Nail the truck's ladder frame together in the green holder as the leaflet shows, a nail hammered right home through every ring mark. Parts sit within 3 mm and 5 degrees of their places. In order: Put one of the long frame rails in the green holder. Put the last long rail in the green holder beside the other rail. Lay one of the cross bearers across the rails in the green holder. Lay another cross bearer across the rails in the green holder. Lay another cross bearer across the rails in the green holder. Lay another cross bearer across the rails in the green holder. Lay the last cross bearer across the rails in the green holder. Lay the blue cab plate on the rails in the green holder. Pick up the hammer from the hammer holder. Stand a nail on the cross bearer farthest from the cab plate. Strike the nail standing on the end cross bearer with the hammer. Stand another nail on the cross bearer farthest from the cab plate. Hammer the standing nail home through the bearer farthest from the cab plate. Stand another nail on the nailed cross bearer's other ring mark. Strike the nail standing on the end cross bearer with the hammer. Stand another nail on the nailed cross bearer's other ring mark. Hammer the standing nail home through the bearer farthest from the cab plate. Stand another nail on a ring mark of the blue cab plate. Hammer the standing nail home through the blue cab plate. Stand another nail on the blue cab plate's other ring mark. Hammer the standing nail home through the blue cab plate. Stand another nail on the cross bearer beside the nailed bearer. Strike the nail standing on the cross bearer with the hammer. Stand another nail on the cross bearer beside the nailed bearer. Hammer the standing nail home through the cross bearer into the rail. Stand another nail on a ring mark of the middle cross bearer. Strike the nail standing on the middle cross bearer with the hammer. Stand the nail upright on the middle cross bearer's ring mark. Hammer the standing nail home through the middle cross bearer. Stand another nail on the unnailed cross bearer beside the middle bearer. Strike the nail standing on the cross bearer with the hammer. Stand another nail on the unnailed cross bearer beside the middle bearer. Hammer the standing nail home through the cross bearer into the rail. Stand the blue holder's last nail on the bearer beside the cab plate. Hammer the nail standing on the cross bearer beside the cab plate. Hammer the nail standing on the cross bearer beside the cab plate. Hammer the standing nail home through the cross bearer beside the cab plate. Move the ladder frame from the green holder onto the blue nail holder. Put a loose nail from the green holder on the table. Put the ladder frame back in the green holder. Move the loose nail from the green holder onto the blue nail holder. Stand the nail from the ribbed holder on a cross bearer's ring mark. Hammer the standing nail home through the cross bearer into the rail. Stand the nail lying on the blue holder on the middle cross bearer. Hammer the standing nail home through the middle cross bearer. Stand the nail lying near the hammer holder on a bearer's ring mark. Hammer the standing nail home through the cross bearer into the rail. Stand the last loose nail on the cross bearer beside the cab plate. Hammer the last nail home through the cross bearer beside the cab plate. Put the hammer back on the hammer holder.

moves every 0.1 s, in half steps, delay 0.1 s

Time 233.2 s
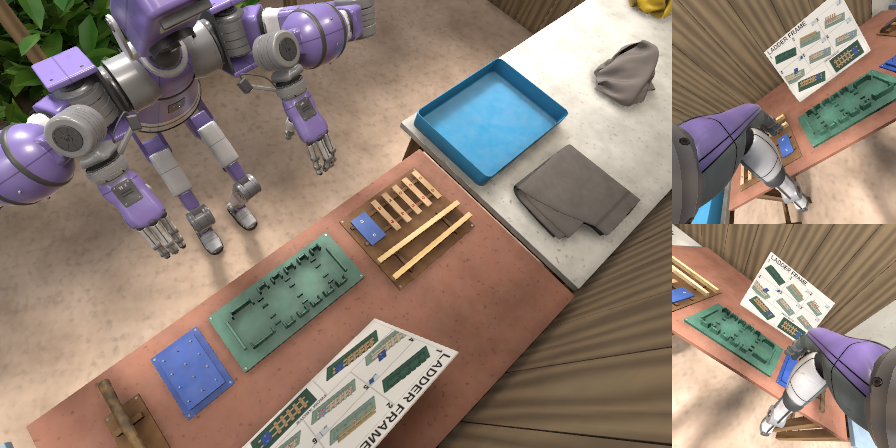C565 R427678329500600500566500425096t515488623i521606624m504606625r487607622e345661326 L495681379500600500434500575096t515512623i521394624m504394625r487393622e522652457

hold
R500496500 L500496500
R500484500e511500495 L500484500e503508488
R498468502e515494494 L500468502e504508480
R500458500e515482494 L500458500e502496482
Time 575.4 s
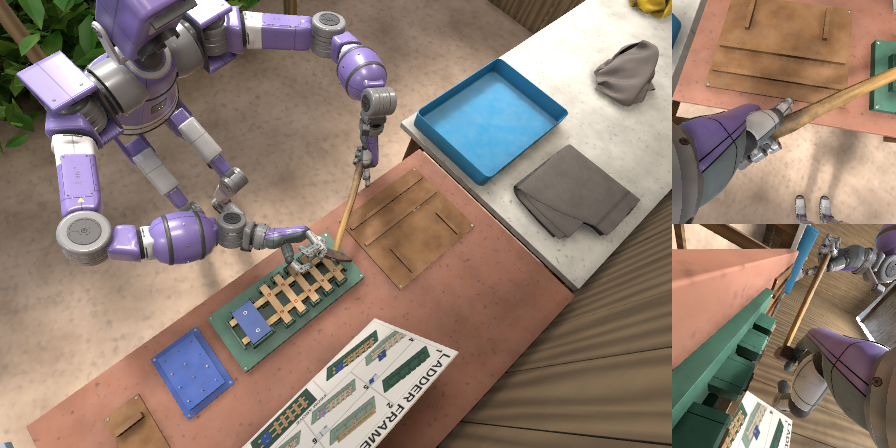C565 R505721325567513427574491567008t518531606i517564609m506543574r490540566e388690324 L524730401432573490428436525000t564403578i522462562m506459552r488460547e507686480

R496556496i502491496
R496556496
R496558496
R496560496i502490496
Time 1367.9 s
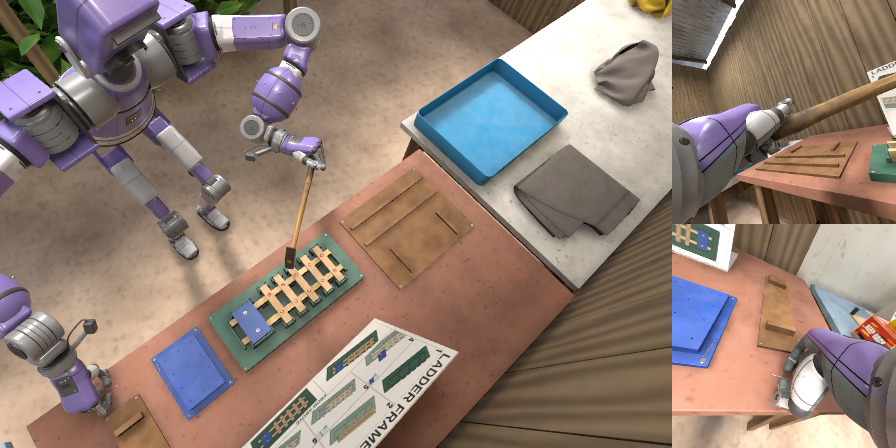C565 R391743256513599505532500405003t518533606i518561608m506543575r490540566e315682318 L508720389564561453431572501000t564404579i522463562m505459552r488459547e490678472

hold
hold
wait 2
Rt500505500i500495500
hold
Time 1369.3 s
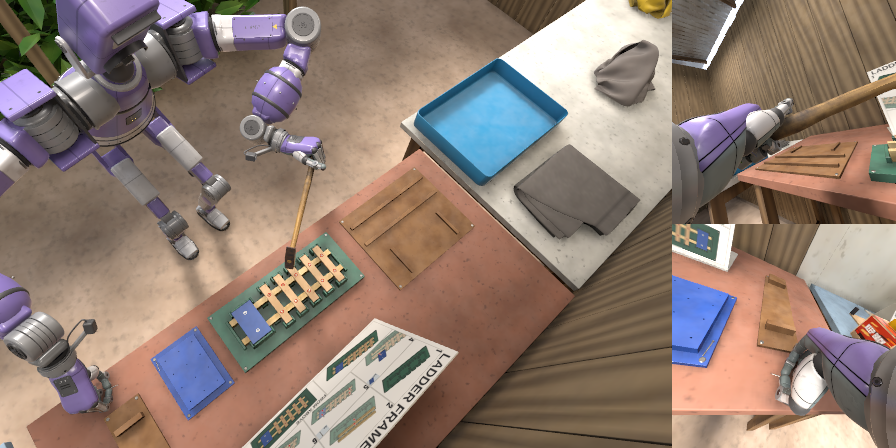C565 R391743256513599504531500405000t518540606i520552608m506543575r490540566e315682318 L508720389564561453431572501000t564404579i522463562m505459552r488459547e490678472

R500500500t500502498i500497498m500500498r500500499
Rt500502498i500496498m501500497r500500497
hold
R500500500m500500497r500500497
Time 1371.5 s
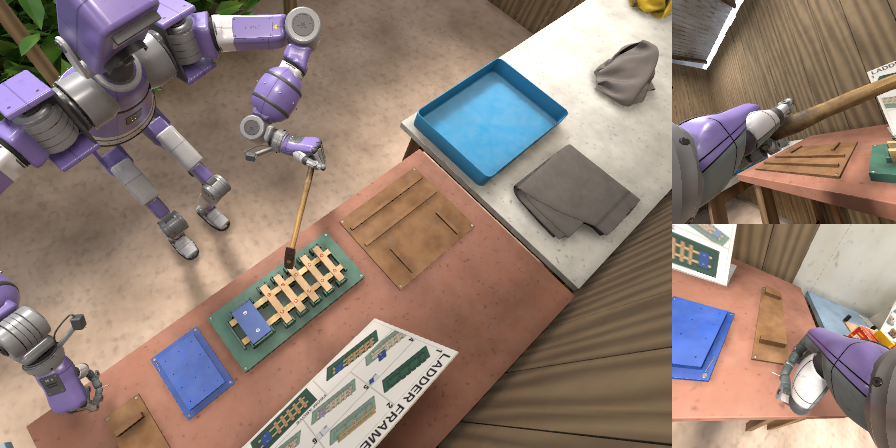C565 R392732256513599505531500405000t518540606i519551608m507544567r490541560e314680319 L508720388563562453430572501000t564404579i522463562m505459552r488459547e490678472

R549482513500494500500 L500496496505504531500
R574474518500492500500 L499496494509508543500
R590470522500492500500 L499494492510510551500
R596466525500492498500 L499494490512510556500
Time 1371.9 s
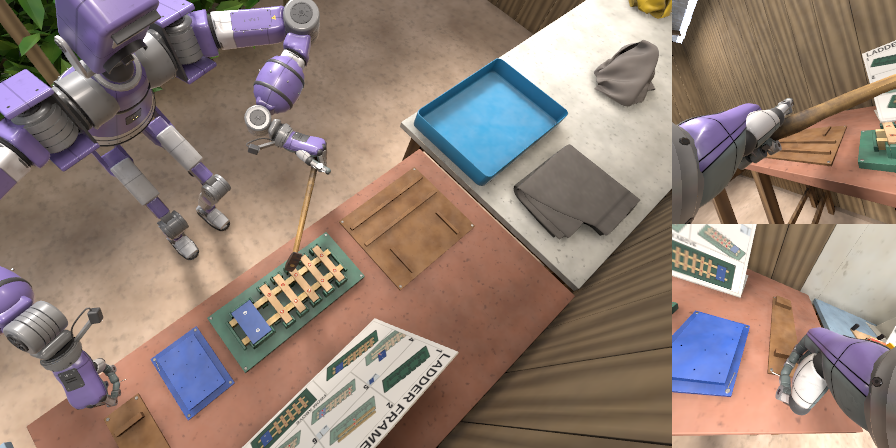C565 R406727259512599505536500407000t518540606i519551608m507544567r490541560e323678315 L508721387541581457413549510000t564404579i522463562m505459552r488459547e489674479

R598466527498490500500 L499494490512510558500
R596468527492484503500e568474483 L499496490512510558500e492488517
R589472528485478506500e566474487 L501496490512510556500e494478497
R580478527475472509500e553482494 L501498490514510556500
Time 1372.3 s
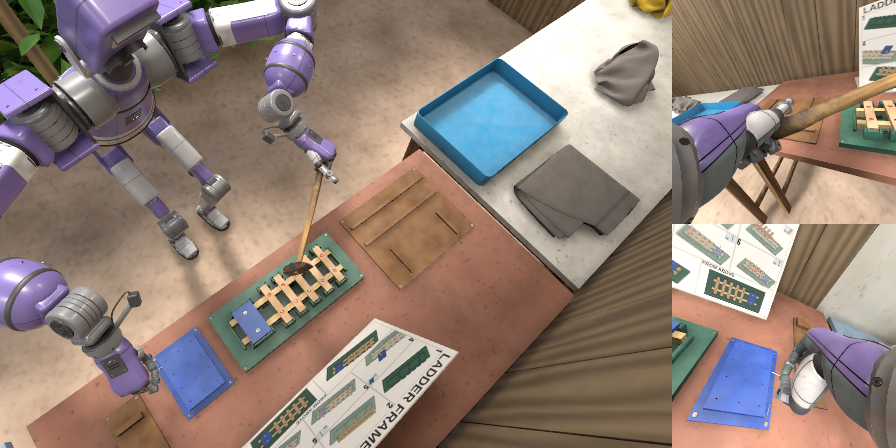C565 R426720265510599501547496412000t518540606i519551608m507544567r490541560e338673311 L506721385502594467402508519000t564404579i522463562m505459552r488459547e487669481

R564488525468468513500e541488496 L499498490512510556500
R552492522466468514500 L499500490512508556500
R550494524464466514500 L501500490512508558500
R544498523466466514500 L501502490512508554500
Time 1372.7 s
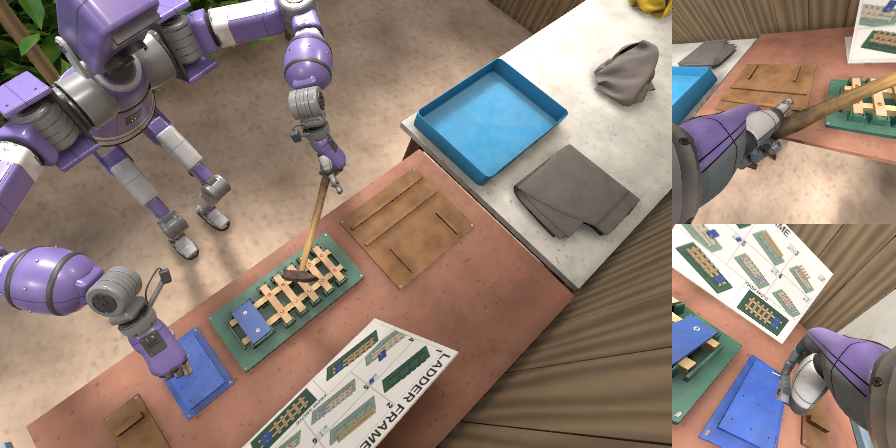C565 R438718270502597478568482429000t518540606i519551608m507544567r490541560e346671311 L505721383461590480409466524000t564404579i522462563m505459552r488459547e488666474

R544496523466468514500 L499504490509508549500
R546494523464466516500 L497502490506508541500
R544496521464466516500 L499500494503506528500
R544498521466466514500
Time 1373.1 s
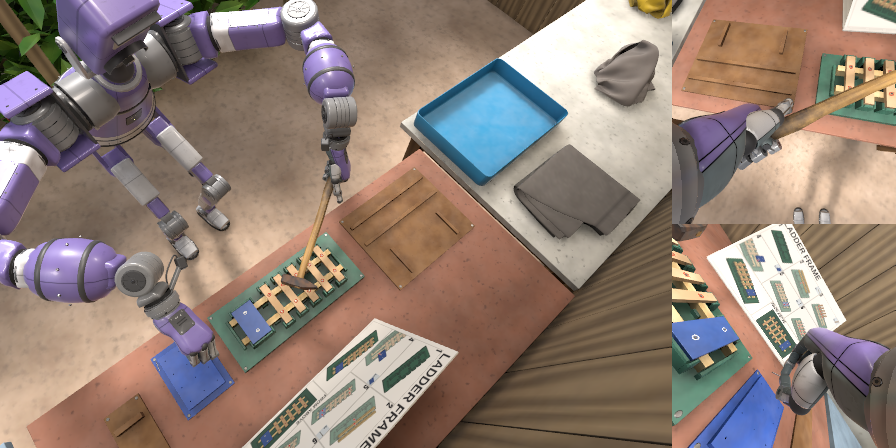C565 R448717273500588453585476454000t518540606i519551608m507544567r490541560e352671310 L504721382435575489425439524000t564404579i522462563m505459552r488459547e490669465

R544498523466468514500e530494501
R544496523464468514500e530488503
R542496521466466514500e524492503
R540498518466466514500 L500500500
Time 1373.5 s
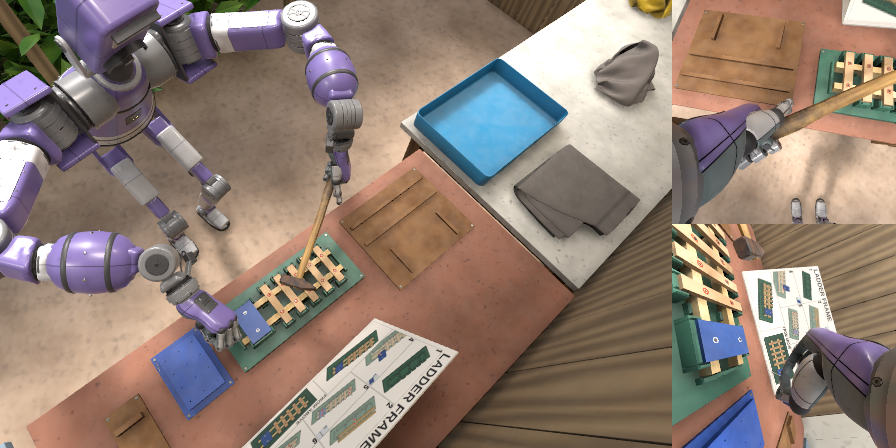C565 R458716277505574433596477483000t518540606i519551608m507544567r490541560e358669311 L504721382434575490426438524000t564403579i522462563m505459552r488459547e490669464

R540498518466468514500
R542500521466468514500
R542498521466468514500
R538498518466468514500
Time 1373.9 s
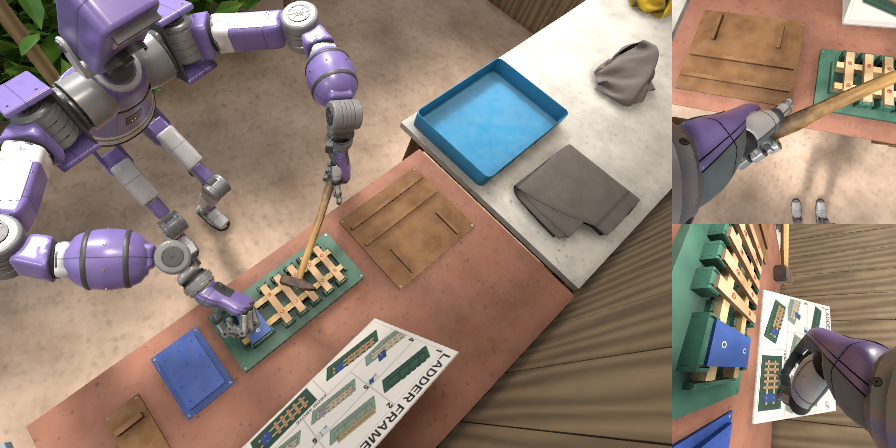C565 R467715281517555419599487512000t518540606i519551608m507544567r490541560e363669312 L504721382434575490425438524000t564403579i522462563m505459552r488459547e490669464

R535498514470470513500
R527498511477478510500
R519498508483484506500
R510500505492492503500
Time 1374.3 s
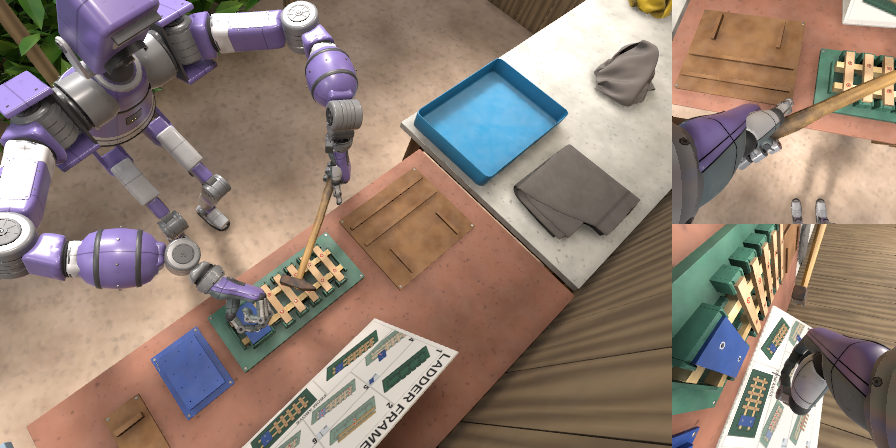C565 R474714284528542413595499530000t518540606i519551608m507544567r490541560e367669312 L504721382434575490425438524000t564403579i522462563m505459552r488459547e490669464

hold
hold
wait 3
L502500500
hold
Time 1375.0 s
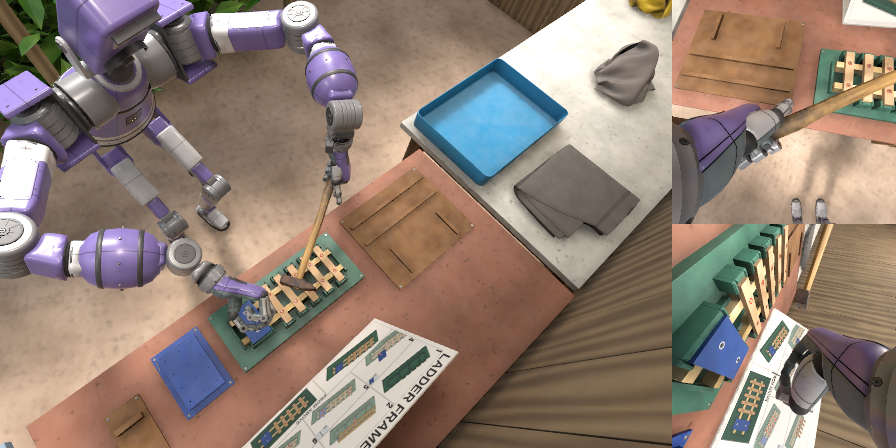C565 R474714284529541413595500531000t518540606i519551608m507544567r490541560e367669312 L504722382434575490425438524000t564403579i522462563m505459552r488459547e490669464

hold
hold
R502502518496492498500e498498500 L512504497493500505500
R506506539492484495500e490510497 L525510495493500507500e502508500
R508510557489478491500e494512495 L521510494493500505500e502508486
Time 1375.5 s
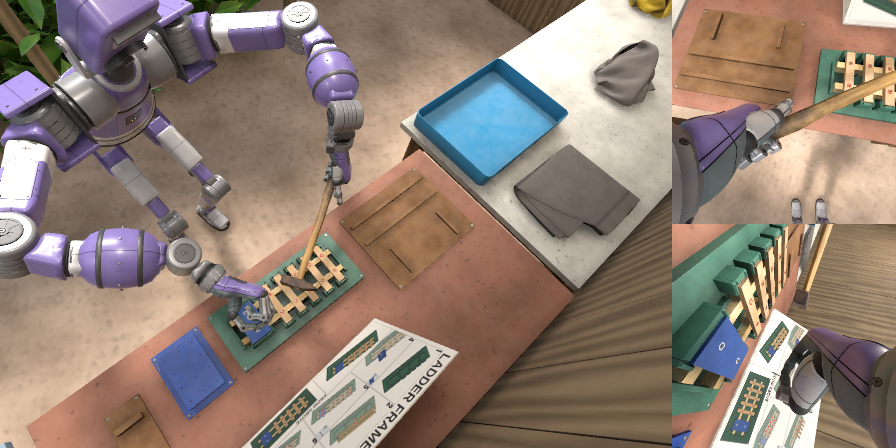C565 R475714287532539414594499535000t518540606i519551608m507544567r490541560e366670312 L505722381433573489427437525000t564403579i522462563m505459552r488459547e490670463

R509514569485474488500e483540492 L506502497e503502494
R508514573483470488500e483550492 Le500504500
R508514571483470488500
R510514570485472488500
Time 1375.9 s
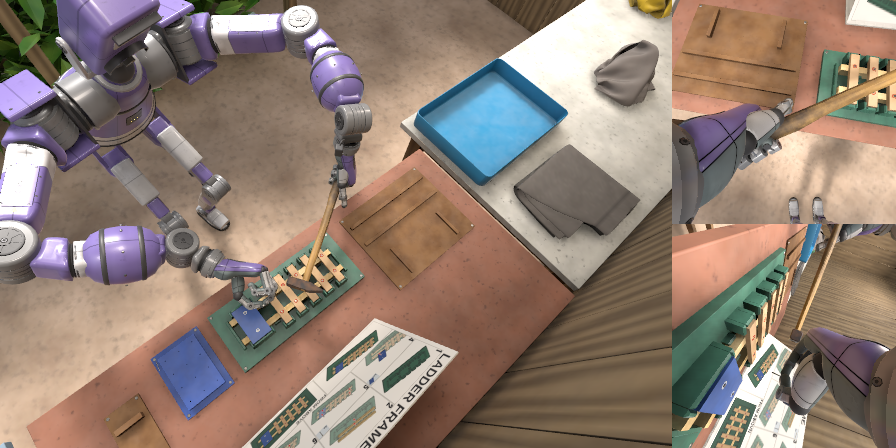C565 R477716302552526419585497553000t518540606i519551608m507544567r490541560e364678311 L507723381432572489428436525000t564403579i522462563m505459552r488459547e490670462

R513518562487476489500
R523524547491480493500t500503498i500497498
R531530530494488495500m500500499r500501499
R529532513e529524507
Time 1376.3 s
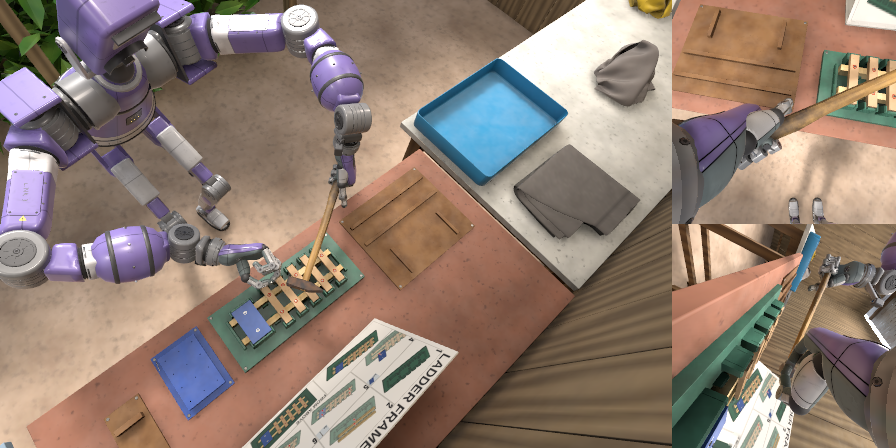C565 R482720314566516426575496566000t518540606i519551608m507544567r490541560e366687311 L507723381432572489428436525000t564403579i522462563m505459552r488459547e490670462

R522530504t500502499i500498499
R510516501
R502506500m500500501r500499501
hold
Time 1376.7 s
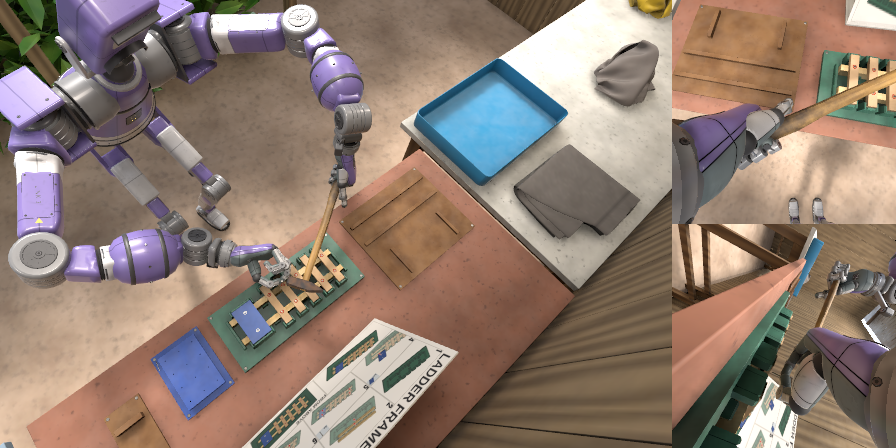C565 R486725315566515427574496567000t517540606i519551608m507544567r490542559e370689312 L507723381432572489428436525000t564403579i522462563m505459552r488459547e490670462

R500500500
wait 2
R500500500
R500504500
R500508500
R500510500
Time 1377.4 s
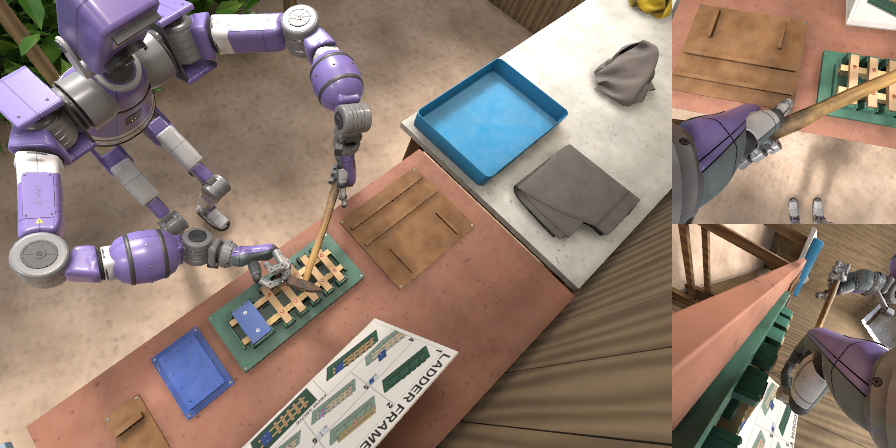C565 R486726315567515427574496567000t517540606i519551608m507544567r490541560e370690312 L507723381432572489428436525000t564403579i522462563m505459552r488459547e490670462

R500512500
R500514500
R500512500
R500508500
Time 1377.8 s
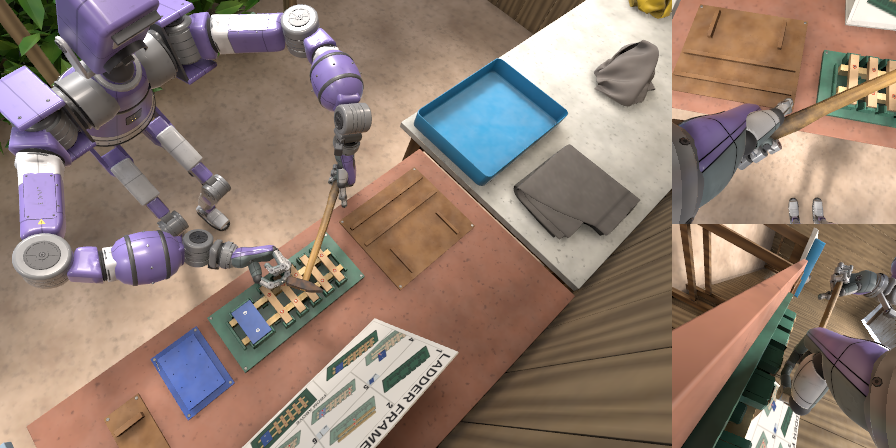C565 R486728315567515427574496567000t517540606i519551608m507544567r490541560e370692312 L507723381432572489428436525000t564403579i522462563m505459552r488459547e490670462

hold
R500500500
hold
R500498500
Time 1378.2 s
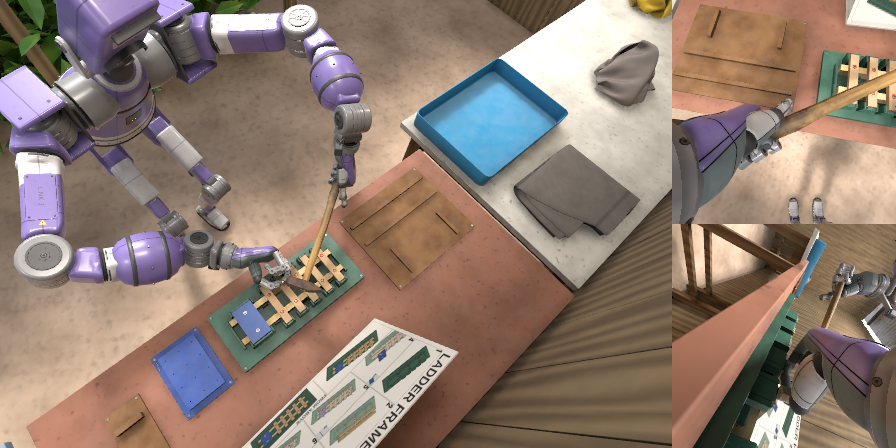C565 R486729315567516427574496567000t517540606i519551608m507544567r490541560e370692312 L507723381432572489428436525000t564403579i522462563m505459552r488459547e490670462

hold
hold
L488512503
L475522507
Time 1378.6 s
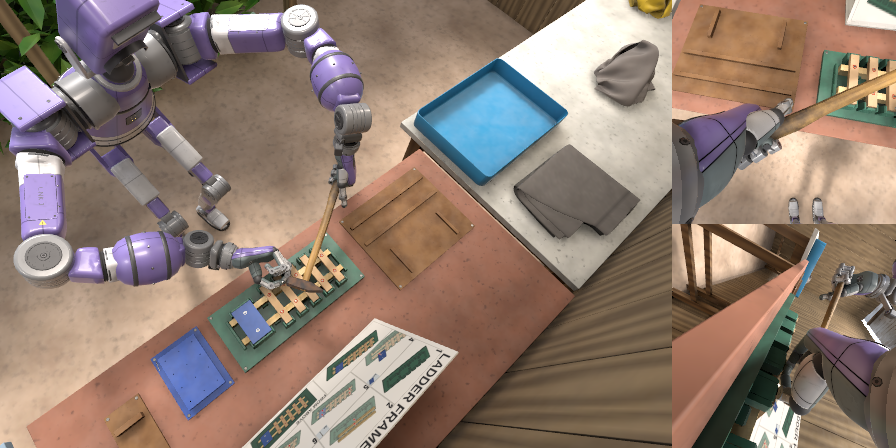C565 R486729315567516427574496567000t517540606i519551608m507544567r490541560e370692312 L506724381432572488428436525000t564403578i522462563m505459552r488459547e490670463

L473524509
L477516508
L488514503
L496512502498500500500
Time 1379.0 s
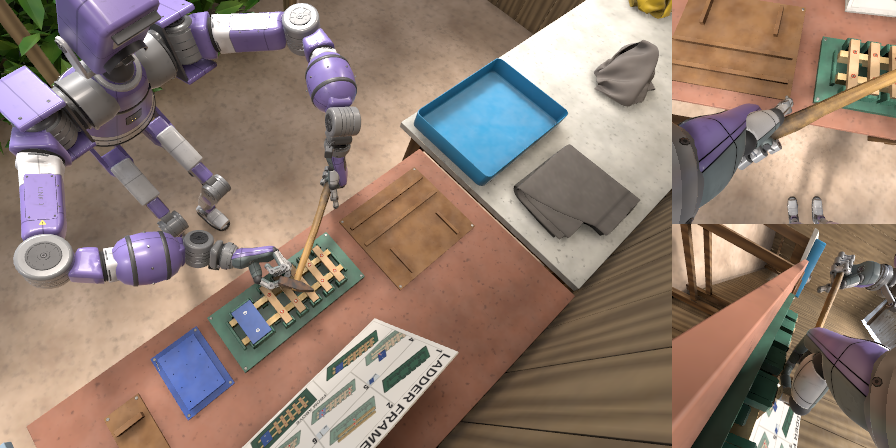C565 R486729315567515427574496567000t517540606i519551608m507544567r490541560e370692312 L501729383432572489428436525000t564403578i522462563m505459552r488459547e490672466

L500508500500500498500
L502502500500500496500
L502500500500500496500
hold
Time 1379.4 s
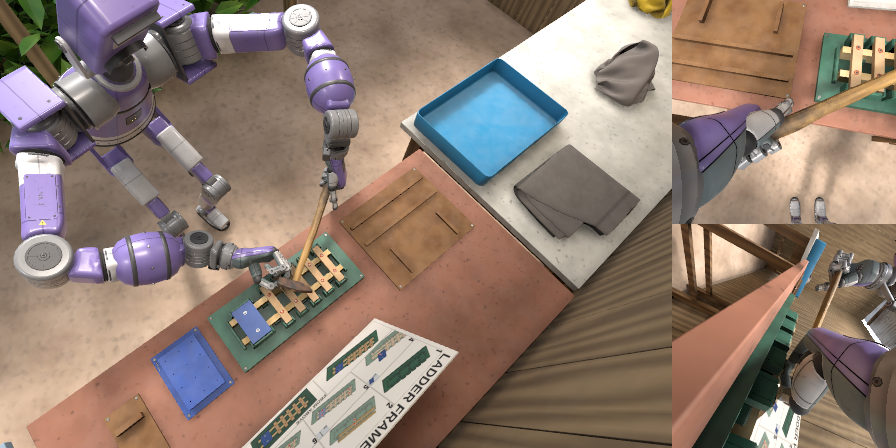C565 R486729315567515427574496567000t517540606i519551608m507544567r490541560e370692312 L501730383434574490426437524000t564404578i522462562m505459552r488459547e490671465

hold
R500500502
hold
hold
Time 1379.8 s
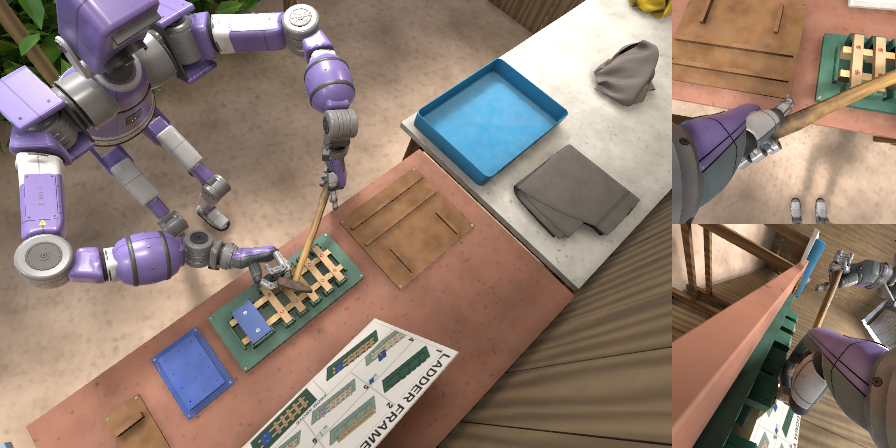C565 R486729315566515427574496567000t517540606i519551608m507544567r490541560e370692312 L502730383434574490426437524000t564404578i522462562m505459552r488459547e490671465

R500502500
hold
hold
hold
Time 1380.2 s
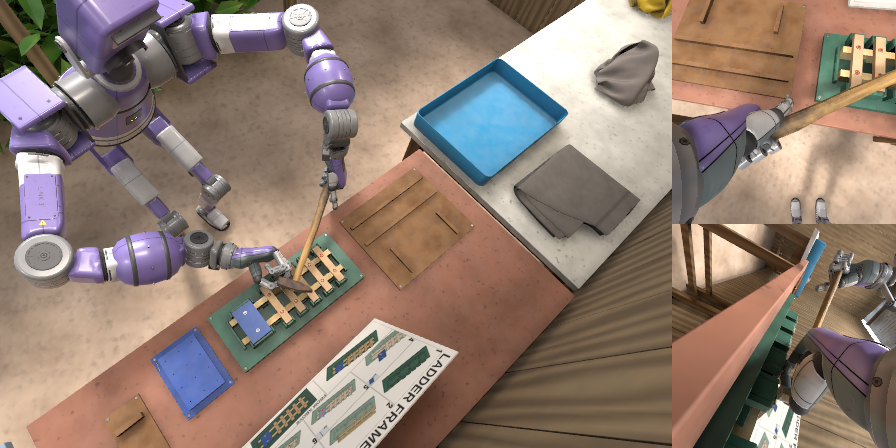C565 R486729315567515427574496567000t517540606i519551608m507544567r490541560e370692312 L501730383434574490426437524000t564404578i522462562m505459552r488459547e490671465

hold
Rt500501500i500499500
Rt500499500i500501500
R500500500t500498500
Rt500497500i500503500
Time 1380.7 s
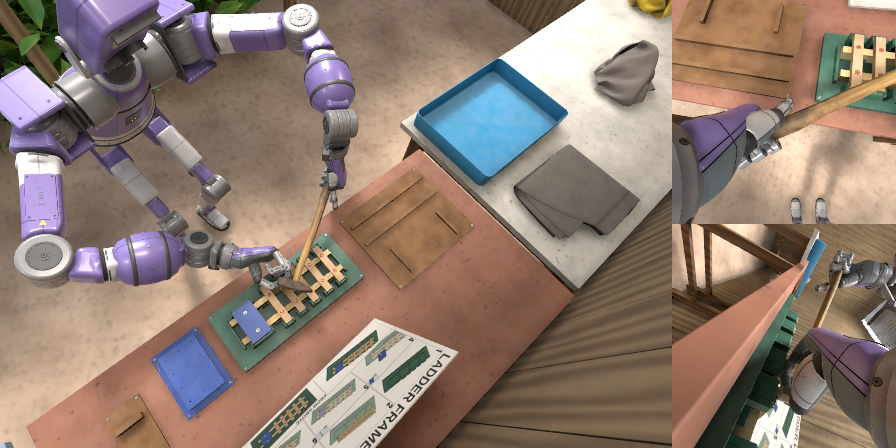C565 R486729315567516427574496567000t517539606i519552608m507544567r490541560e370692312 L502730383434574490426437524000t564404578i522462562m505459552r488459547e490672465

Rt500496500i499505500m500500501r500500501
Rt500491500i498510500m500499503r500499503
Rt501494500m500500505r500499504
Ri499506500m499500505r500499504
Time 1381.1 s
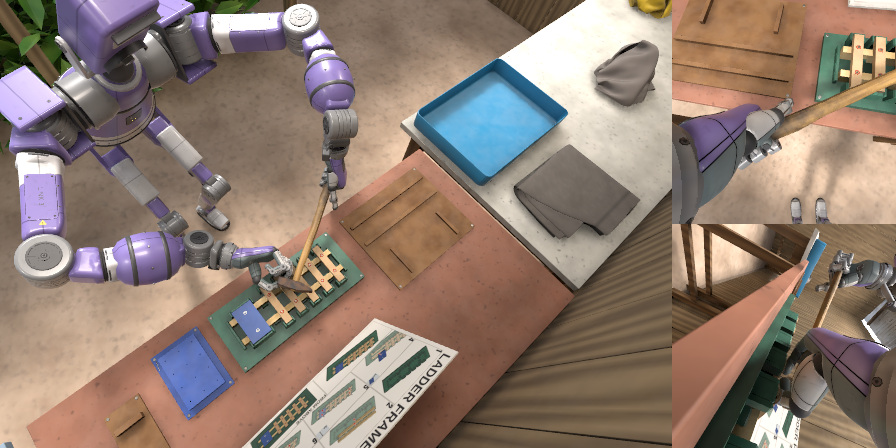C565 R486729315567515427574496567005t517532606i518561608m507543570r490540563e370692312 L502730383434574490426437524000t564404578i522462562m505459552r488459547e490671465

Ri500502500m499500502r500500503
R498500502m500500502
R486496515m500500501
R475488525498500502500
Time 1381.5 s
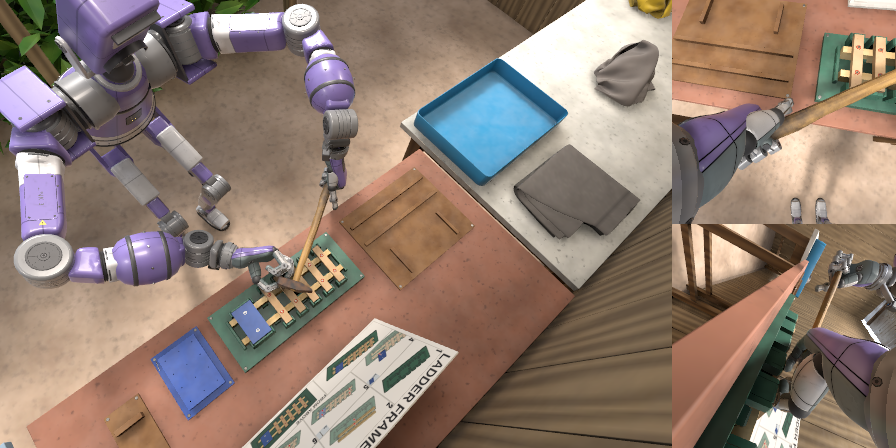C565 R485729316567516427574496567007t518531606i518563608m506543574r490540566e369692312 L502730383434574490426437524000t564404578i522462562m505459552r488459547e490671465

R479464524495500510500e491450493
R489444511492500517500e502418496
R496438481490500519500
R499444452490500519500
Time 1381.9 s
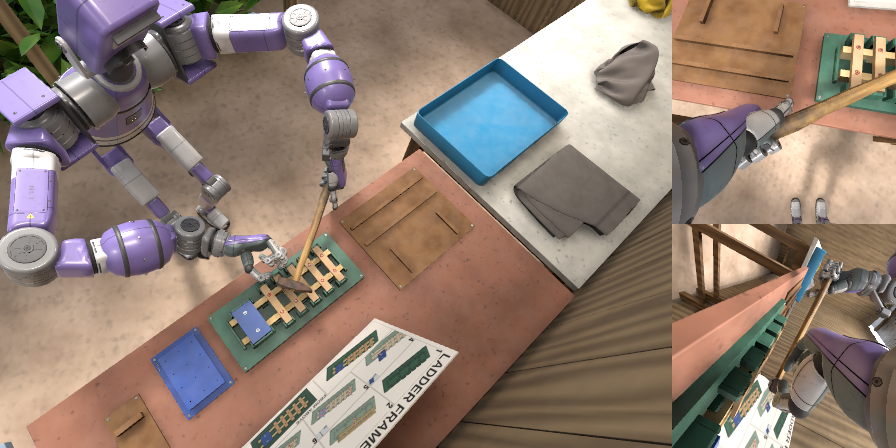C565 R482719317565518426574507567007t518531606i518563608m506543574r490540566e368678311 L502730383434574490426437524000t564404578i522462562m505459552r488459547e490671465

R500466426495500511500
R501488418
R500506430
R501512458
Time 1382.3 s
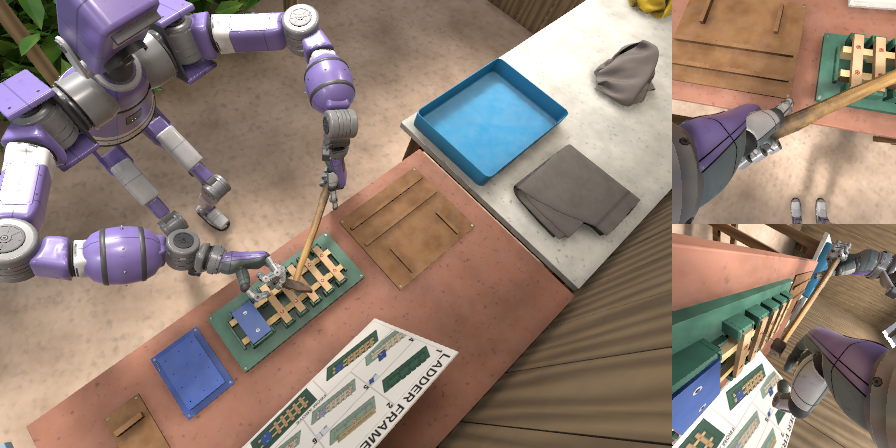C565 R482715302564519426573512567007t518531606i518563608m506543574r490540566e364675311 L501730382434574490426437524000t564404578i522462562m505459552r488459547e490672465

R500506480
hold
hold
hold
R502506502
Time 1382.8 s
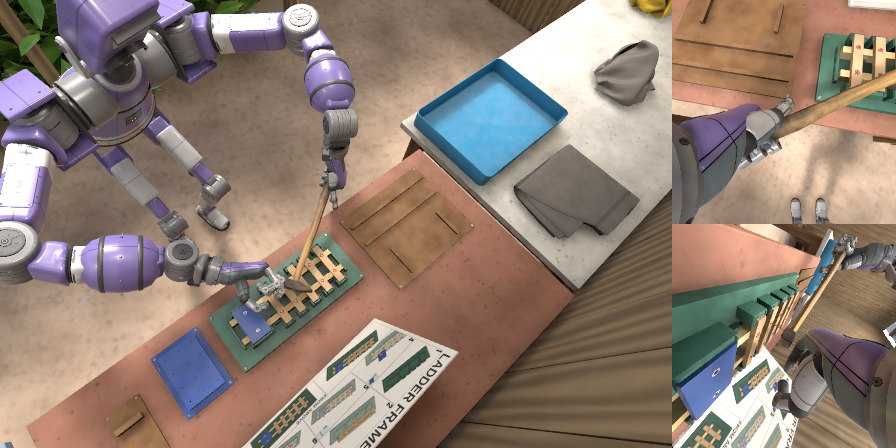C565 R482716299564519426573512567007t518531606i518563608m506543574r490540566e364676311 L502730383434574490426437524000t564404578i522462562m505459552r488459547e490672465

R502512504
R502512504
R500508502
R500508500
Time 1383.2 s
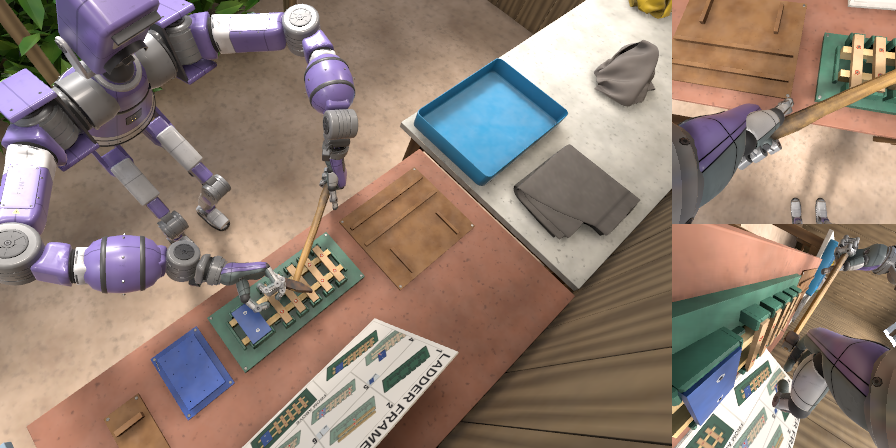C565 R482718300564519426573512567007t518531606i518563608m506543574r490540566e364678311 L502730383434574490426437524000t564404578i522462562m505459552r488459547e490672465

R500512498
R500514498
R498518498
R498522498
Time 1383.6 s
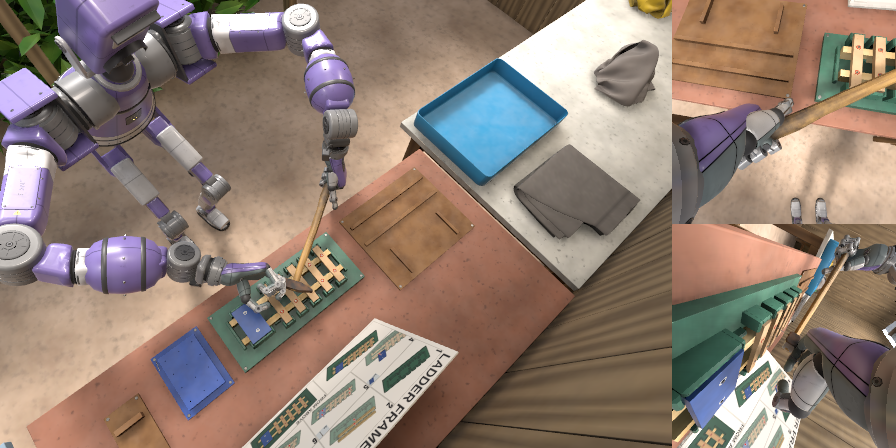C565 R482718300564519426574511567007t518531606i518563608m506543574r490540566e364679311 L501730383434574490426437524000t564404578i522462562m505459552r488459547e490671465

R498524498
R498528498
R498530496i500499499
hold
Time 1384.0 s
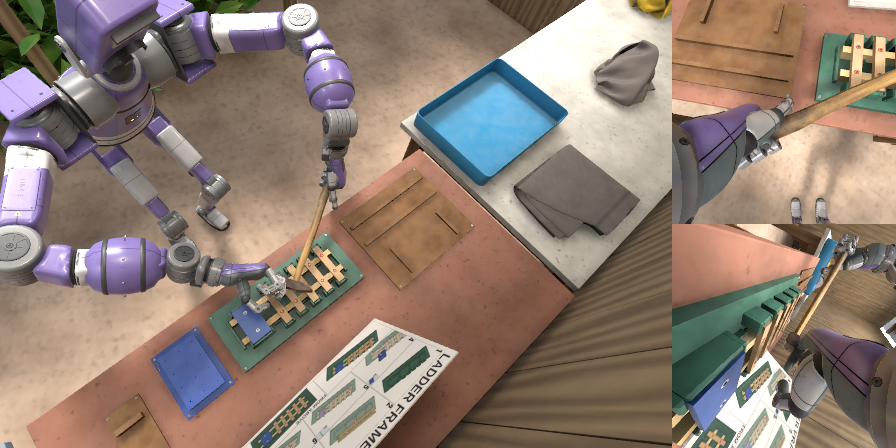C565 R482719300565520426574509567007t518531606i518563608m506543574r490540566e364680311 L501730383434574490426437524000t564404578i522462562m505459552r488459547e490671465

hold
L502500498
Ri500499500
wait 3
R498530498
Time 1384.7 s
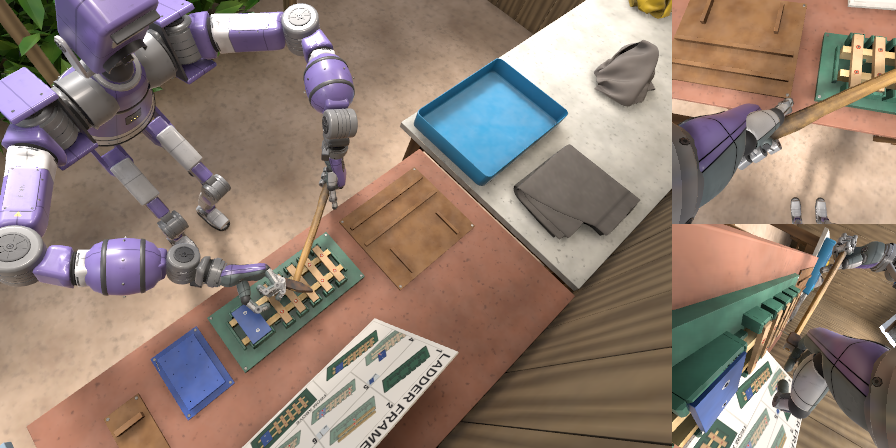C565 R482719300565520426574508567007t518531606i518563608m506543574r490540566e364680311 L501730383434574490426437524000t564403578i522462562m505459552r488459547e490671465

hold
R498532498
R498534498
R496536496
R496538496
R498538496
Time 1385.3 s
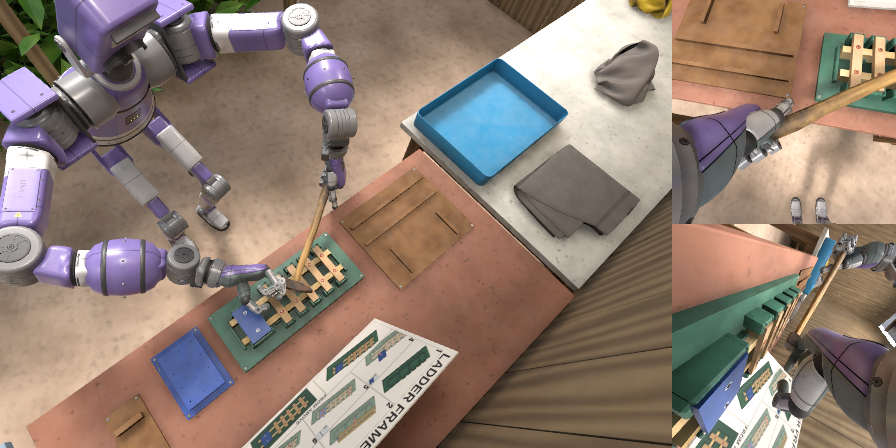C565 R482720299565520427574508567007t518531606i518563608m506543574r490540566e364681311 L501730383434574490426437523000t564403578i522462562m505459552r488459547e490671465

R498538498
R498540496i501498500
R496542496
hold
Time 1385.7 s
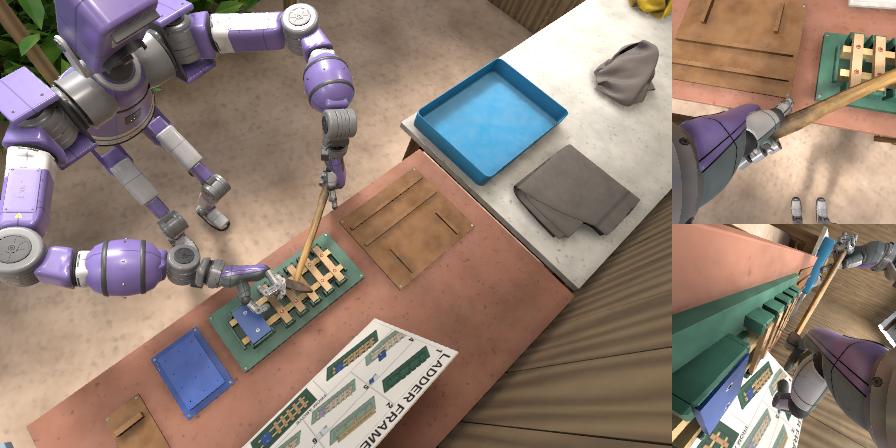C565 R482720299565520427574507567007t518531606i518563608m506543574r490540566e364682311 L501730383434574490426437523000t564403578i522462562m506459552r488459547e490671465

R496542496i501497500
hold
hold
hold
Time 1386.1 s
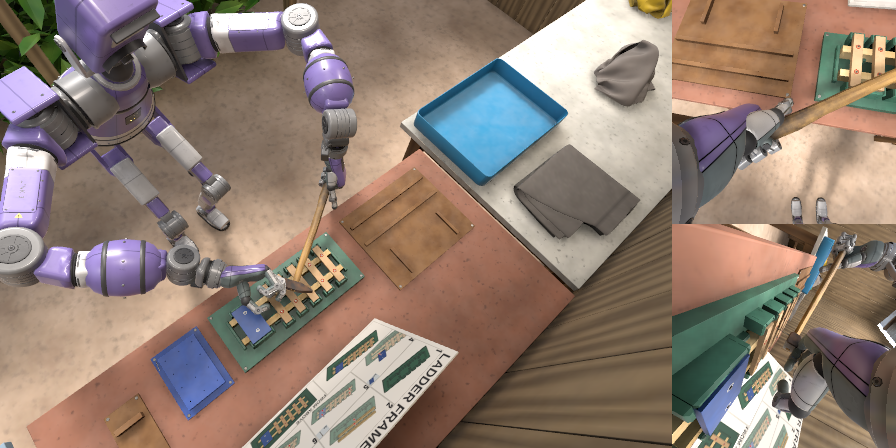C565 R482720299565521427574506567007t518531606i518563608m506543574r490540566e364682311 L501729383434574490426437523000t564403578i522462562m506459552r488459547e490671465

hold
R496546496
R496548496i501496499
R496550496
R497552494
R497554494
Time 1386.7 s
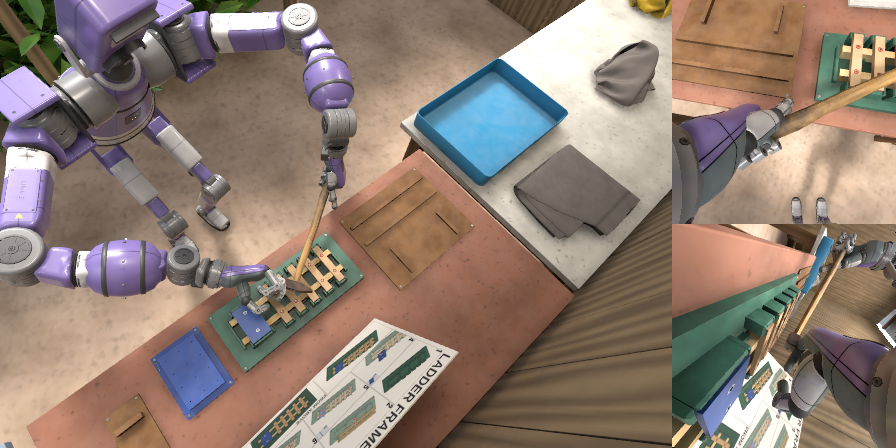C565 R482720299565521427574505567007t518531606i518563608m506543574r490540566e364683311 L501729383434574490426437523000t564403578i522462562m506459552r488459547e490671465

R497556494
R497556494
R497558494e510510501
hold
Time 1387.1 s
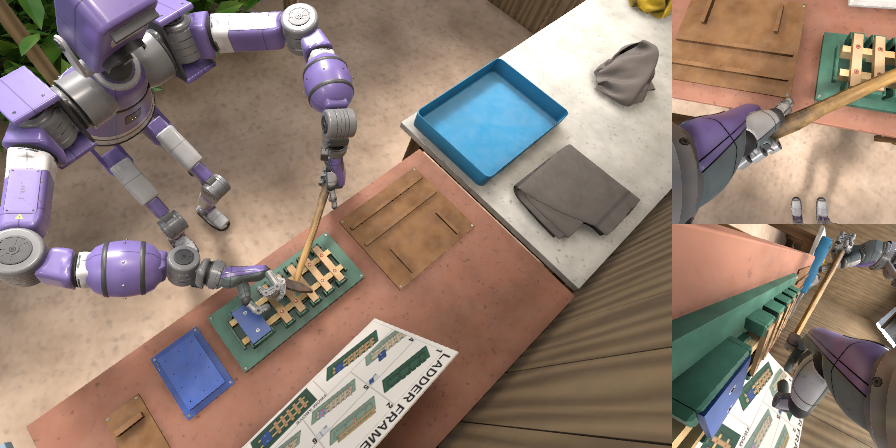C565 R482720299565521427574505567007t518531606i518563608m506543574r490540566e364683311 L501729383434574490426437523000t564403578i522462562m506459552r488459547e490671464

Ri501496499
hold
R497554494485502510500
hold
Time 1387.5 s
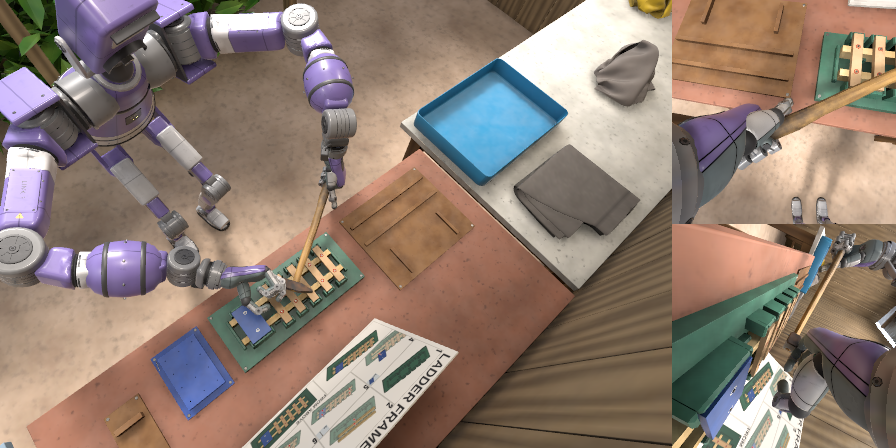C565 R482721299565521427574505567007t518531606i518563608m506543574r490540566e364683311 L501729383434574491426437523000t564403578i522462562m506459552r488459547e490671464

hold
R508468503
R521380512
R530314519i501499499e524336535
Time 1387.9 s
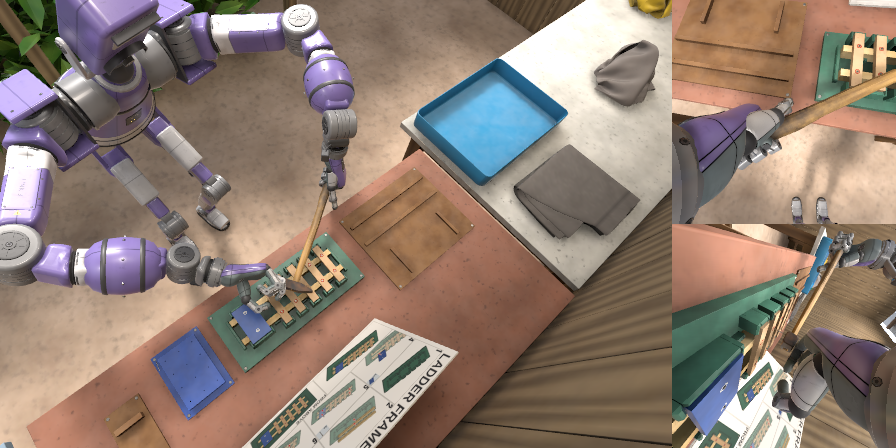C565 R484710300564522426574509567005t518531606i518560607m506543574r490540566e366671312 L502730382434574491426437523000t564403578i522462562m505459552r488459547e490672465

R514366518i500502500
R502450504t500502500i500498501
R495508487502506500500t500505500i500496501
R490526479508514501500e497522492 L500500498500500500500
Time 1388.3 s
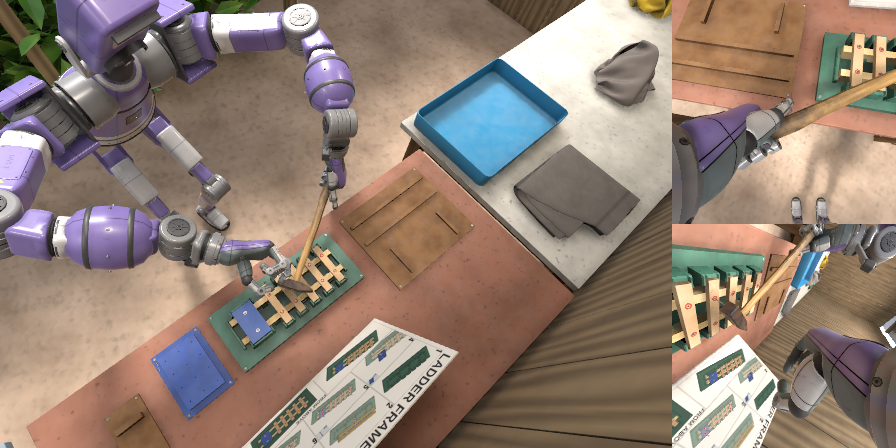C565 R486693301563520425575511565003t518533606i519558608m506543574r490540566e367656316 L501730382434574490426437524000t564403578i522462562m505459552r488459547e490671465

R481538472512522501500t499504500i500495500e497528490
R476546463516528500500i500495500e497532490
R474550459518528500500t500502500i501495500e501528492
R475552457518530500500t500502500e503524494
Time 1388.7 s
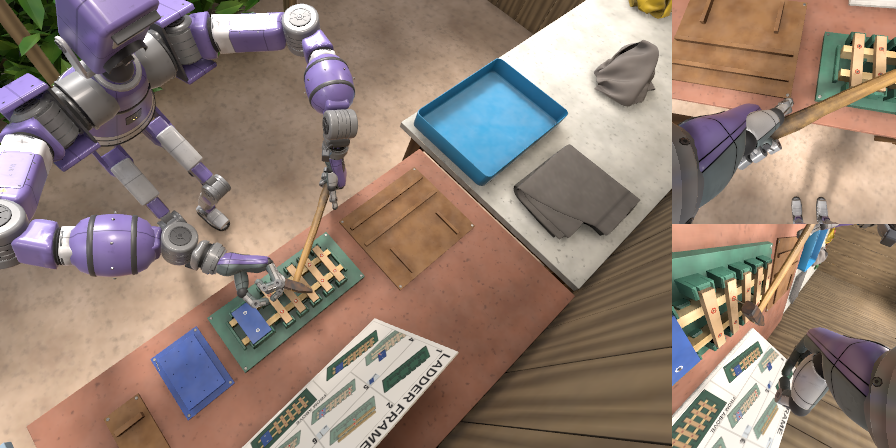C565 R481703294548529417586505551000t517537606i519553608m506543574r490540566e367662314 L501730383434574491426437523000t564403578i522462562m505459552r488459547e490671465

R476548459516528500500t500503500i500498499
R478544463516526502500t500504500
R481536468512522501500t501505500
R488526479508516501500t501501499i501497499
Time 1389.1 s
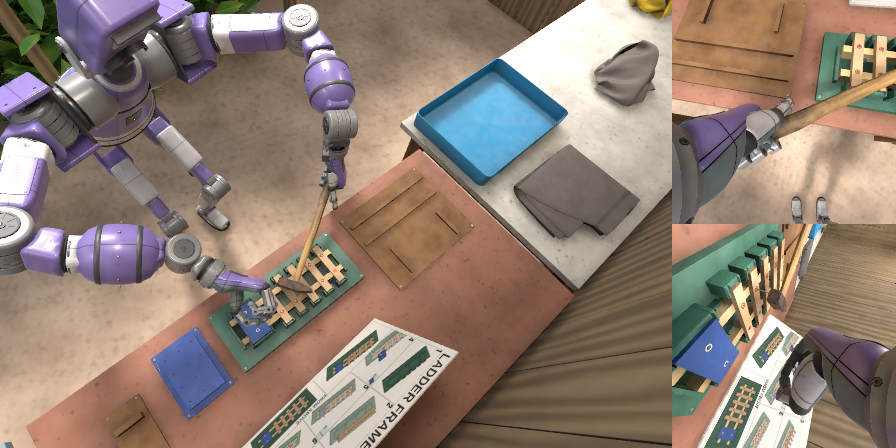C565 R475712285531539413594501534000t517540607i519552608m506543574r490540566e368666313 L501730383434574491426437523000t564403578i522462562m505459552r488459547e490671465

R493514489t501501498m500500498r500500498
R498504498502502500500t500501498m500500497r500500497
Ri500497498m500500497r500500497
R500500500m500500497r500500497
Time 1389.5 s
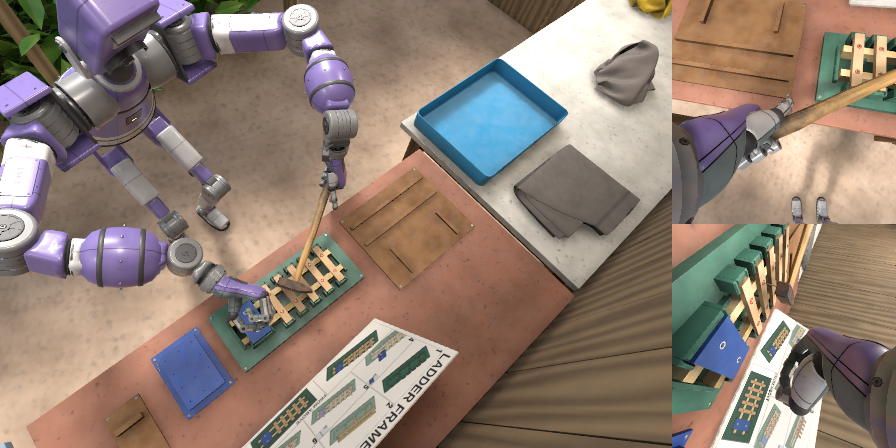C565 R474714284528541413595500531000t517539606i520551608m506544571r490540563e368667313 L501730383434574491426437523000t564403578i522462562m505459552r488459547e490671465

Rr500501498 L500498500
Rm500500498 L500484500
L500464500
L500448500
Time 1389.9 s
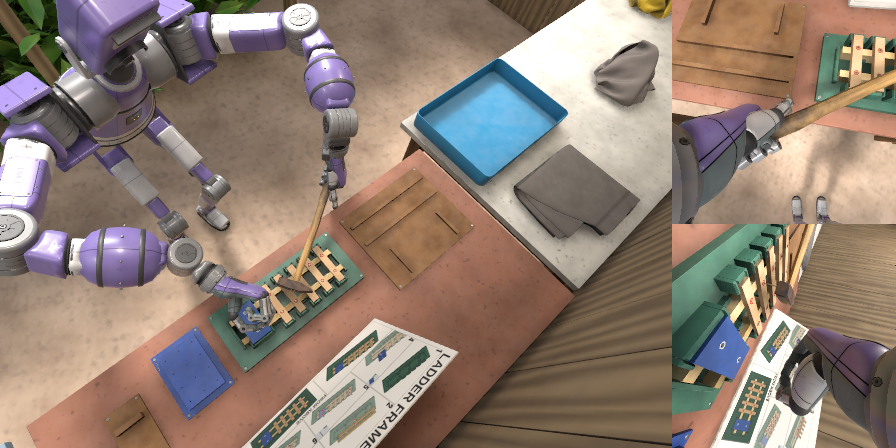C565 R474714284528541413595500531000t517539606i519550608m506544569r490541561e368667313 L501726383434574491426437523000t564403578i522462563m506459552r488459547e490670465

L500442498496500500500
L504446496491500489500
Ri500499499 L510456499485498476500
L508456501480496464500
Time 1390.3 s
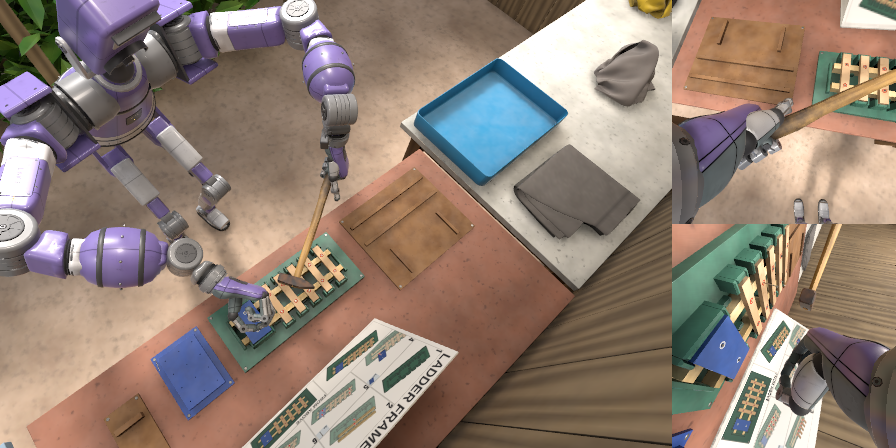C565 R474714284528541413595500531000t517539606i519550608m506544569r490541561e368667313 L503716382441580488421444524000t564403578i522462563m506459552r488459547e489666467

L502454500477494453500
L496456500476494447500
L496456500476492445500
L496458500476492447500
